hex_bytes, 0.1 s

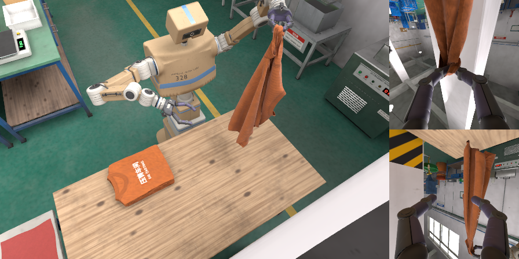R -7 927 697, 92 34 -21, 22 0 98, 70, tips 0 -44 146, 0 43 146. L 326 498 779, -13 -9 -99, 99 1 -13, 0, tips 0 4 147, 0 -11 147. Base. Camera 2178, 1 83 55, 100 -1 0

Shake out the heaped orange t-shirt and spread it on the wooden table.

800800800800800800718800800800800800800800800800800800800FFF800800800800800800800800800
